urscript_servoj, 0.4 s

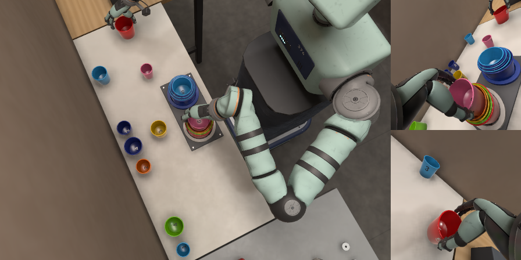R joints 96 95 -110 109 -136 42 -120, 520 -427 67, 0 0 -100, 98 -21 0, 70, tips 13 -1 104, 18 80 106, 3 83 105. L joints 78 48 -59 130 83 -106 105, 437 37 141, 0 -2 -100, -92 38 -1, 68, tips 13 1 105, 18 -79 105, 4 -79 106. Torso joints 199. Base. Camera 546 258 1050, -9 -20 -98, -90 44 -1
servoj([1.6687, 1.6556, -1.9239, 1.8987, -2.3730, 0.7363, -2.0985]) # right
rq_move(34) # right
set_thumb([0.013, -0.001, 0.104]) # right
set_index([0.018, 0.080, 0.106]) # right
set_middle([0.003, 0.083, 0.105]) # right
servoj([1.3584, 0.8333, -1.0297, 2.2721, 1.4453, -1.8440, 1.8317]) # left
rq_move(41) # left
set_thumb([0.013, 0.001, 0.105]) # left
set_index([0.018, -0.079, 0.105]) # left
set_middle([0.004, -0.079, 0.106]) # left
set_torso([0.199])
set_base([0.000, 0.000, 0.0000])

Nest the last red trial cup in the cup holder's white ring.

servoj([1.6603, 1.6534, -1.9235, 1.8980, -2.3837, 0.7307, -2.0877]) # right
rq_move(71) # right
set_thumb([0.013, 0.004, 0.104]) # right
set_index([0.018, 0.077, 0.106]) # right
set_middle([0.003, 0.075, 0.105]) # right
servoj([1.2693, 0.8089, -1.0712, 2.2616, 1.3084, -1.8021, 1.8019]) # left
rq_move(51) # left
set_thumb([0.013, -0.002, 0.105]) # left
set_index([0.018, -0.078, 0.106]) # left
set_middle([0.004, -0.078, 0.106]) # left
set_base([0.000, 0.000, 0.0002])
